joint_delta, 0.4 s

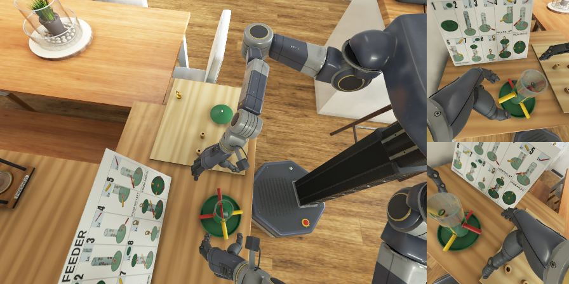R joints 24 89 -92 94 66 -67 81, 508 14 135, -17 27 -95, 98 2 -17, 96, tips 15 -27 114, 21 120 115, 4 120 117, -13 121 114, -28 116 93. L joints 62 62 -67 95 75 -77 34, 511 211 145, -19 -51 -84, -98 3 20, 81, tips 16 1 124, 23 -93 126, 6 -96 125, -10 -40 66, -22 -39 60. Torso joints 571. Base. Camera 560 207 829, -7 -42 -91, -99 10 3

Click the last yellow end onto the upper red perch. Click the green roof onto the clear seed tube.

R688488461609487574337500t500496497i500495503m500496502r500497502l500497503 L497446542420627515367488t500489501i500503500m500505500r500499498l501499498 T502 B500500500
